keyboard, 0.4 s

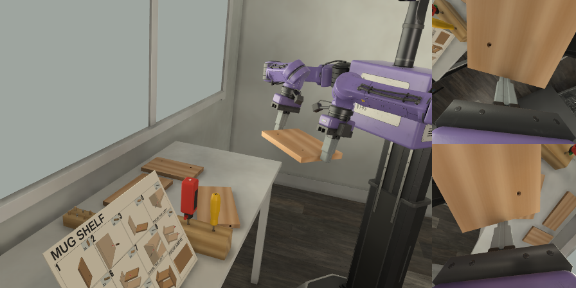R 258 373 1244, -17 98 -4, -92 -17 -34, 0. L 357 373 985, -15 99 -9, 92 17 36, 0. Base. Camera 1458, 3 34 94, 100 -7 0

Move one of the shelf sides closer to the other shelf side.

B 29 -2 -7.7
